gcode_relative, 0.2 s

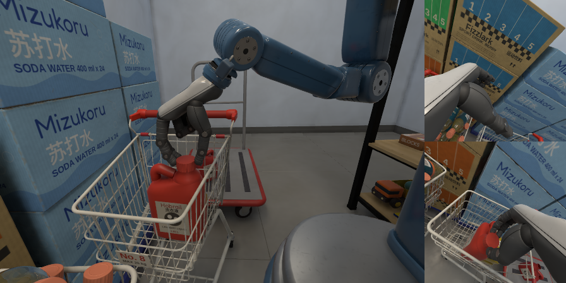R 515 -76 608, -1 -1 -100, 98 -18 -1, 39, tips 21 35 176, 34 96 178, 8 94 177, -15 61 79, -31 59 72. L 594 204 957, 41 -80 -44, -88 -48 5, 136, tips 21 15 175, 30 -148 177, 6 -149 178, -18 -150 173, -40 -147 146. Camera 418 355 810, 7 -93 -35, -100 -6 -3

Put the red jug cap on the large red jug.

T1 G91 G1 X-0.1 Y-0.3 Z2.0 A0.0 B0.0 C0.0 S24.5
T1 M100 (thumb) -2.8 -15.1 6.1
T1 M100 (index) 0.8 8.3 2.2
T1 M100 (middle) -0.5 6.2 2.1
